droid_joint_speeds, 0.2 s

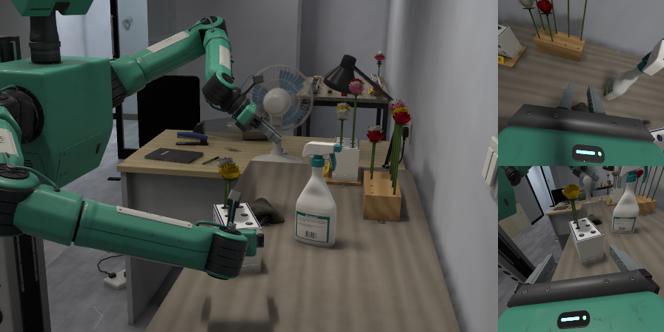R joints 81 53 -100 79 -13 75 -105, 602 -225 138, -24 94 -25, 97 25 2, 110. L joints 123 49 -124 129 -132 73 101, 597 244 236, 76 15 -63, 20 -98 0, 26. Torso joints 585. Base. Camera 931 -1322 630, -24 93 -29, 97 26 1

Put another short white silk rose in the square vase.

[0.00, 0.00, 0.00, 0.00, 0.00, 0.00, 0.00, 0.00, -0.10, 0.44, 0.00, -0.34, -0.08, -0.37, -0.61, 0.76, 0.001, 0.000, 0.000, 0.00]
